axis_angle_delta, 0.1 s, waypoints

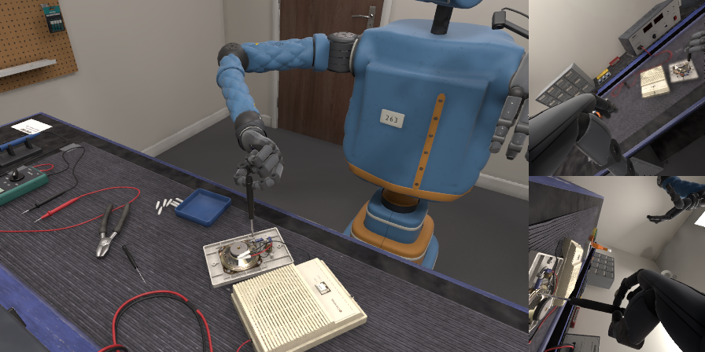R 652 -177 154, 97 12 -21, -4 94 33, 0, tips 17 34 108, 25 55 109, 6 45 63, -14 43 56. L 439 201 280, 0 0 -100, -100 0 0, 96, tips 17 13 122, 29 -106 123, 6 -107 125, -18 -107 121. Camera 1105 159 548, -69 -46 -55, -55 83 0

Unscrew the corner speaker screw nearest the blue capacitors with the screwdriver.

right position: 0.1 -0.1 -0.1; rotation: 0.04 0.05 -1.00 16.2; thumb: 0.2 0.6 -0.2; index: -0.1 -0.7 -0.5; middle: 0.0 0.0 0.1; ring: 0.0 0.0 0.0
left position: 0.0 0.0 0.0; rotation: -0.11 -0.98 0.14 0.1
